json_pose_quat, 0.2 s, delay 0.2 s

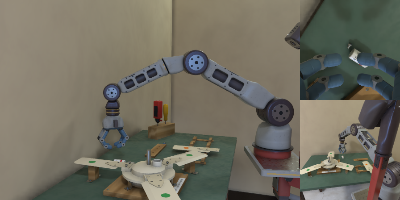R 1013 115 880, 0 0 -100, -87 -50 0, 21, tips 18 -19 131, 18 18 130, -18 18 130, -18 -18 130. Base. Camera 702 1385 1264, 11 -99 -13, -99 -11 0
{"arm": {"position": [1.013, 0.115, 0.880], "rotation": [0.001, 0.865, -0.501, 0.001], "gripper": 0.021, "thumb": [0.018, -0.019, 0.131], "index": [0.018, 0.018, 0.130], "middle": [-0.018, 0.018, 0.130], "ring": [-0.018, -0.018, 0.130]}, "base": [0.000, 0.000, 0.000]}

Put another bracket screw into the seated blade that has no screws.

{"arm": {"position": [1.026, 0.090, 0.837], "rotation": [0.004, 0.846, -0.534, 0.004], "index": [0.018, 0.019, 0.131], "middle": [-0.018, 0.019, 0.131], "ring": [-0.018, -0.019, 0.131]}}
